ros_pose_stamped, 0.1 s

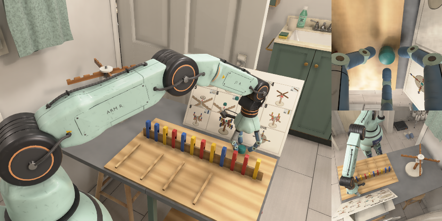R 417 -540 859, 0 0 -100, 59 -81 0, 45, tips 0 -30 147, 26 15 146, -26 15 147. Base. Camera -402 -338 1540, 83 10 -55, 12 -99 0
pose: {position: {x: 0.4165, y: -0.5403, z: 0.8588}, orientation: {x: 0.950, y: 0.311, z: -0.002, w: 0.001}}
gripper: {position: 0.0447}
thumb: {thumb_x: 0.0000, thumb_y: -0.0303, thumb_z: 0.1468}
index: {index_x: 0.0263, index_y: 0.0153, index_z: 0.1464}
middle: {middle_x: -0.0261, middle_y: 0.0154, middle_z: 0.1469}
base: {forward: 0.0000, left: 0.0000, turn_left: 0.000}

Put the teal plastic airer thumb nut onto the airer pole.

pose: {position: {x: 0.4166, y: -0.5404, z: 0.8478}, orientation: {x: 0.950, y: 0.311, z: -0.001, w: 0.001}}
gripper: {position: 0.0345}
thumb: {thumb_x: 0.0000, thumb_y: -0.0244, thumb_z: 0.1468}
index: {index_x: 0.0228, index_y: 0.0136, index_z: 0.1464}
middle: {middle_x: -0.0217, middle_y: 0.0128, middle_z: 0.1460}
base: {forward: 0.0000, left: -0.0001, turn_left: 0.000}
